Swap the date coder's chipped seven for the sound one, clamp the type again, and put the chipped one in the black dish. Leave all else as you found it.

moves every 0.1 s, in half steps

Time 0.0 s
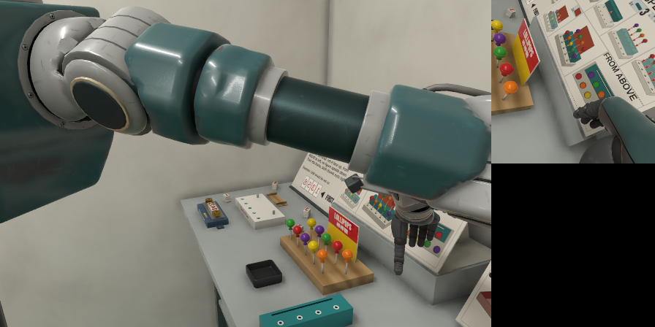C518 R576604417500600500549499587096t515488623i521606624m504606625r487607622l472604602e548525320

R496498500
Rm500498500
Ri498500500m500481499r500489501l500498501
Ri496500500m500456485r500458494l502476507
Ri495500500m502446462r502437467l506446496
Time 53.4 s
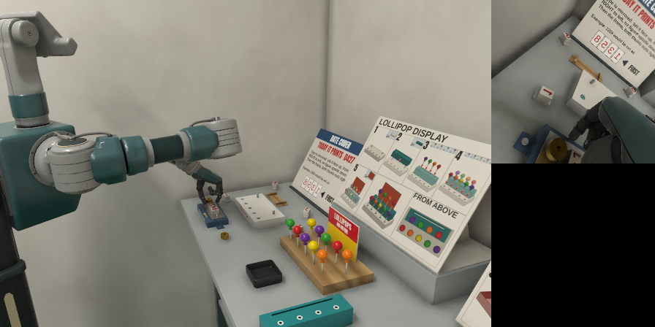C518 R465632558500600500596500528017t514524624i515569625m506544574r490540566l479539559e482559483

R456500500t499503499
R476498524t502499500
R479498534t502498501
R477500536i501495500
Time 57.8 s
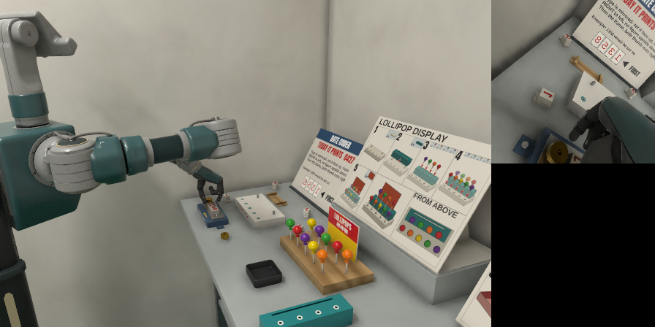C518 R467632558500600500596500528019t515523624i515569625m506544574r490540566l479539559e482559483

R453500488
R467498515t501501500
R479498530t502498500
R473498536
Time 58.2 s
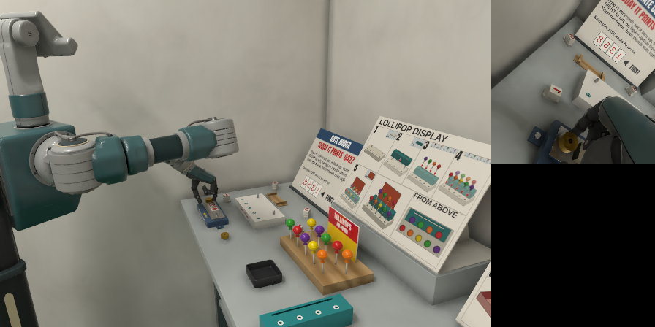C518 R461632561500600500596500528020t515525624i514576626m506544574r490540566l479539559e480559487

R491500535i502493500
R534500531i501490499
R553498512i500493499
R532498482i500499500
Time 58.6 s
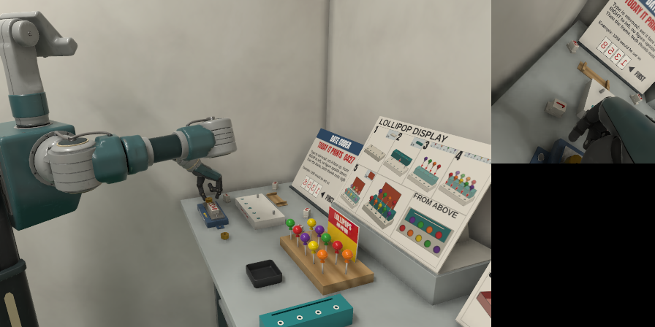C518 R466632566500600500596500529019t517522625i515568625m506544574r490540566l479539559e479559488

R509498465i500501500
R513500461t496504499i500502500
R501500464t494506499
R468500469t494509499
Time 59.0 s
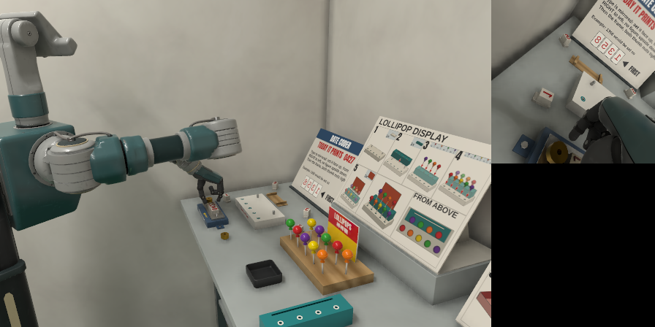C518 R467632558500600500596500528018t515523624i515569625m506544574r490540566l479539559e482559483

R453500488
R467498515t501500500
R479500530
R473500536i500497500
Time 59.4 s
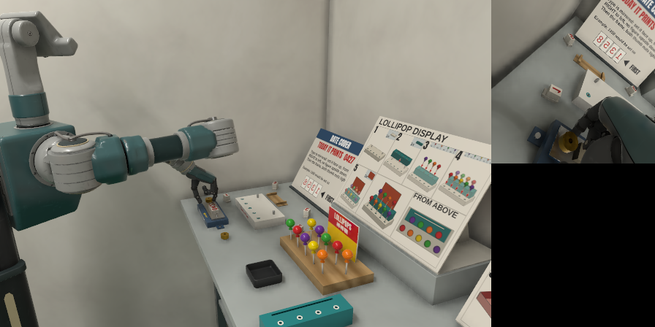C518 R461632561500600500596500528020t515525624i514576626m506544574r490540566l479539559e480559486

R491498535i501494500
R534498531i501490499
R553498512i501493499
R532498482i500499500
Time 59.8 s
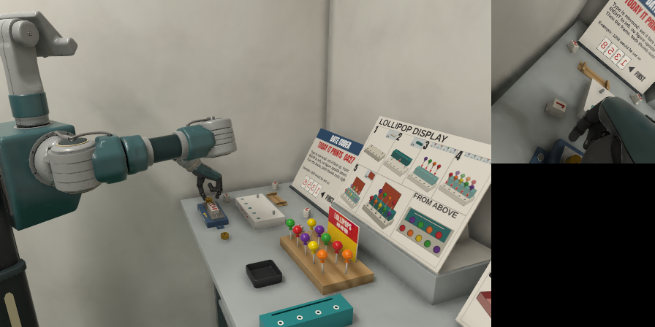C518 R466632566500600500596500529017t516524624i515568625m506544574r490540566l479539559e479559488

R509498465i500501500
R513500461t496503500
R501500464t493505500
R469500467t493509499
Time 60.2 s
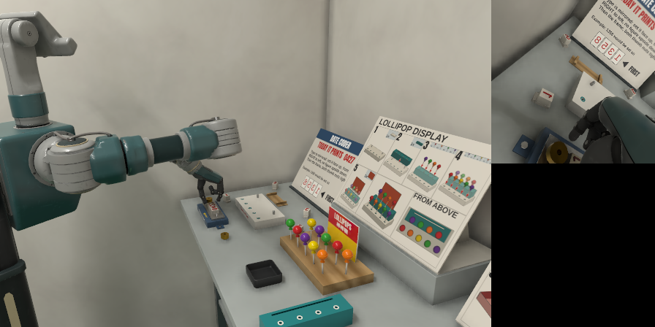C518 R467632558500600500596500528019t515523625i515569625m506544574r490540566l479539559e482559483

R453500488
R467500515t501501499
R479500530t502499500
R473500536t502498500
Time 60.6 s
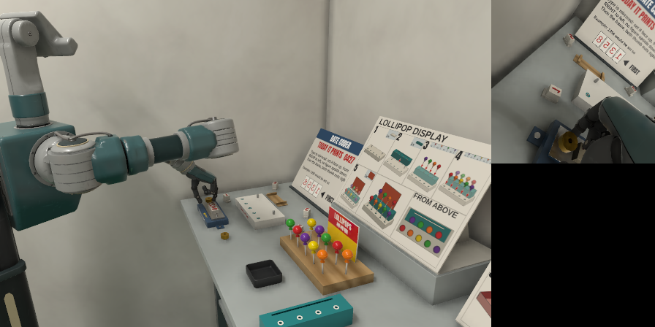C518 R462632560500600500596500528019t514525624i514574626m506544574r490540566l479539559e480559486

R491500535
R533498533i502490499
R553498512
R532498480i500499500
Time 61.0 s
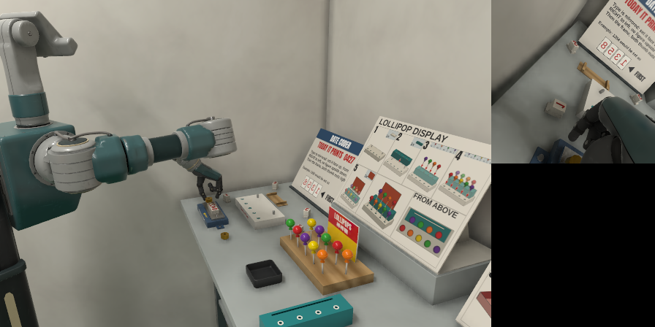C518 R466632566500600500596500529019t518522624i516568625m506544574r490540566l479539559e479559488

R509498463
R511500461t495503500i499501500
R501500464t493505499
R468500469t493509499
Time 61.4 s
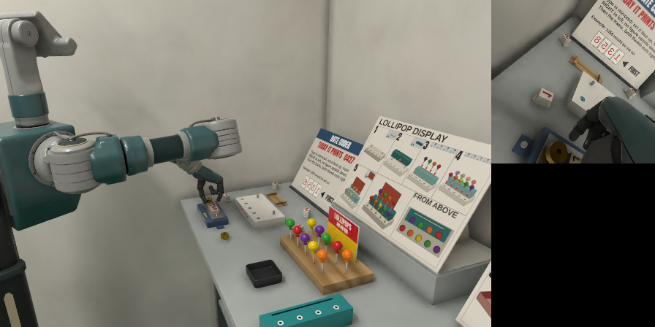C518 R467632558500600500596500528019t515523624i515569625m506544574r490540566l479539559e482559483

R453500488t498505499
R467500515t501501500
R479500530t502499500
R475498536i501498500
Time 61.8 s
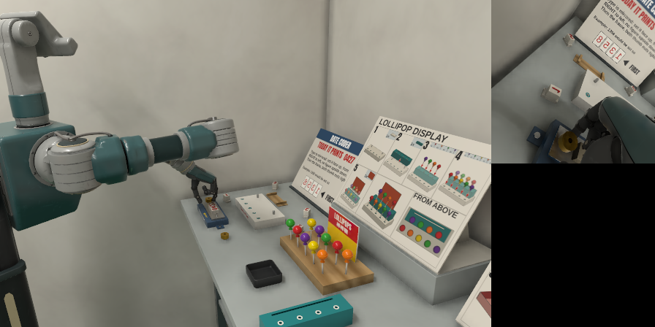C518 R462632560500600500596500528019t514525624i514574626m506544574r490540566l479539559e480559486

R491498535i502494500
R533500533i502490499
R551498512
R532498480i500499500
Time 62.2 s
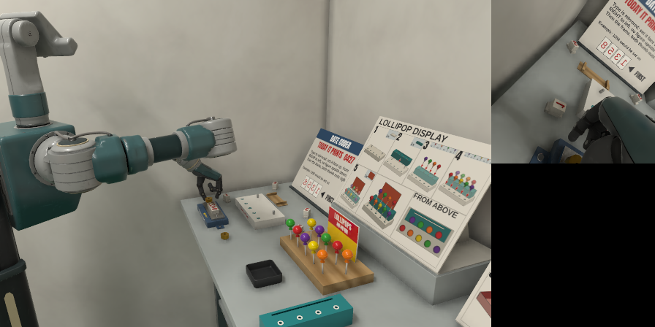C518 R466632566500600500596500529019t517522624i516568625m506544574r490540566l479539559e479560488

R509498465i499501500
R513500461t495503500
R501500464t493505499
R469500467t493508499i500501500
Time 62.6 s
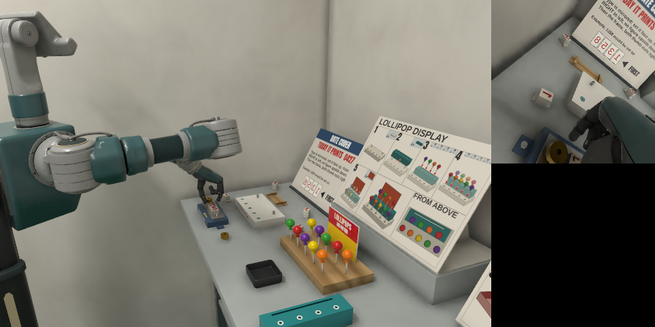C518 R467632558500600500596500528018t514523624i515569625m506544574r490540566l479539559e482559483

R453500488t498505499
R467498515t501501500
R492500525t502499500
R511500519i501497500
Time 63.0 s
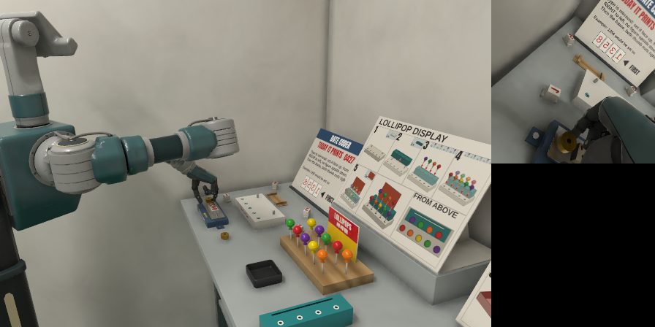C518 R462632560500600500596500528018t515525624i515572626m506544574r490540566l479539559e480559486

R513500509i501495500
R508498503
Ri500499500
Ri500501500
hold
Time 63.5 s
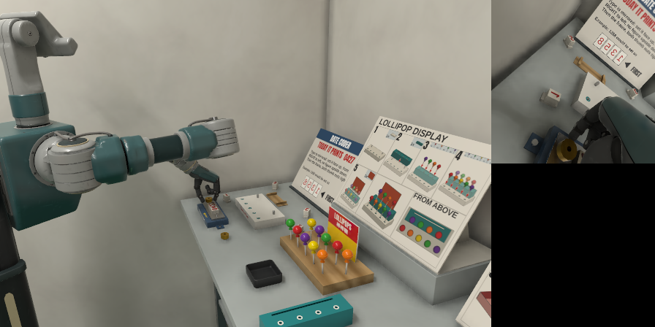C518 R464632561500600500596500529017t515524624i515569626m506544574r490540566l479539559e480559486

R505498512
R515498535
R516500529
R508498497
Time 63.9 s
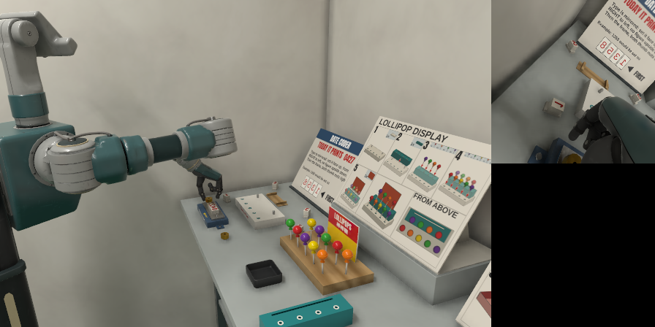C518 R466632566500600500596500529022t515520625i515570626m506544574r490540566l479539559e479559488

R505498468t500505500
R511498461t498506500
R501500464t495507499
R468500469t495510499
